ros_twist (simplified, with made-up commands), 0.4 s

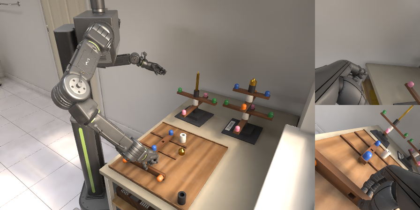R 258 -435 36, 2 2 -100, 62 79 3, 9, tips 13 27 104, 20 49 105, 5 49 105, -8 33 52, -17 33 47. L 369 258 201, 61 -61 -51, -63 -76 15, 81, tips 13 10 103, 18 -89 104, 3 -90 105, -11 -90 102, -24 -88 86. Base. Camera 257 -1151 742, 5 87 -49, 100 -6 -1

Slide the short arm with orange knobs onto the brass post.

right_twist: {linear: {x: 0.011, y: 0.017, z: 0.000}, angular: {x: -0.55, y: 0.45, z: 0.01}}
right_gripper: {position: 0.000}
right_thumb: {thumb_x: 0.000, thumb_y: 0.000, thumb_z: 0.000}
right_index: {index_x: 0.000, index_y: 0.000, index_z: 0.000}
right_middle: {middle_x: 0.000, middle_y: 0.000, middle_z: 0.000}
right_ring: {ring_x: 0.000, ring_y: 0.000, ring_z: -0.003}
right_little: {little_x: -0.002, little_y: 0.000, little_z: -0.005}
left_twist: {linear: {x: 0.001, y: 0.000, z: 0.000}, angular: {x: 0.00, y: 0.00, z: 0.00}}
left_gripper: {position: 0.081}
left_thumb: {thumb_x: 0.000, thumb_y: 0.000, thumb_z: 0.000}
left_index: {index_x: 0.000, index_y: 0.000, index_z: 0.000}
left_middle: {middle_x: 0.000, middle_y: 0.000, middle_z: 0.000}
left_ring: {ring_x: 0.000, ring_y: 0.000, ring_z: 0.000}
left_little: {little_x: 0.000, little_y: 0.000, little_z: 0.000}
cmd_vel: {linear: {x: 0.000, y: 0.000}, angular: {z: 0.000}}
